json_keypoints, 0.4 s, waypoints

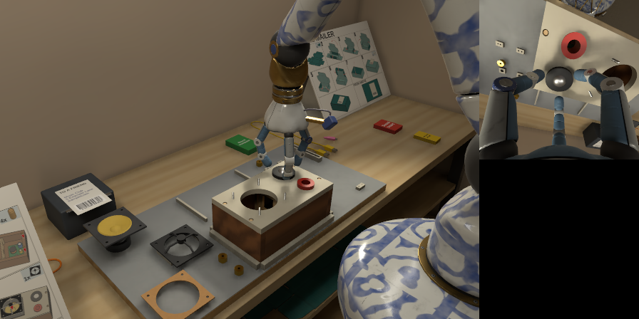R 470 -55 137, -1 -1 -100, 17 98 -1, 55, tips 0 -35 147, 31 18 147, -31 18 146. Base. Camera -30 545 584, 64 -60 -49, -68 -73 0
{"arm": {"points": [470.8, -53.9, 257.4, 463.6, -91.6, 137.7, 476.6, -17.9, 137.1], "thumb": [0.0, -34.8, 147.1], "index": [30.6, 17.7, 146.7], "middle": [-31.4, 18.1, 146.4]}, "base": [0.0, 0.0, 0.000]}

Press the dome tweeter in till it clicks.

{"arm": {"points": [470.8, -53.9, 257.4, 465.3, -81.5, 137.6, 474.8, -27.8, 137.2], "thumb": [0.0, -23.9, 146.6], "index": [21.4, 12.3, 146.3], "middle": [-22.3, 12.6, 146.4]}, "base": [0.0, 0.1, 0.000]}
